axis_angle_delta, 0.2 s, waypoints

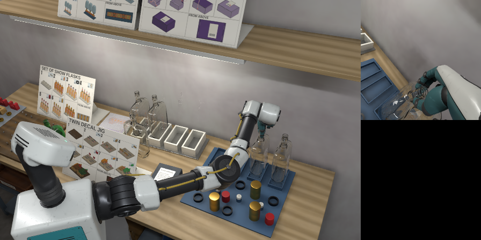R 377 -776 268, 0 0 -100, 93 -37 0, 17, tips 15 31 124, 24 63 125, 6 62 126, -10 40 63, -21 39 57. Base. Camera -670 -276 1328, 75 -11 -65, -21 -97 -8

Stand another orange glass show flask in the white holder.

position: 0.0 0.0 0.3; gripper: 0.2; thumb: 0.2 1.9 -0.6; index: -0.1 -0.8 -0.2; middle: 0.0 -1.1 -0.4; ring: 0.0 0.0 -0.2; little: 0.0 0.0 -0.2
base: 0.0 0.0 0.0
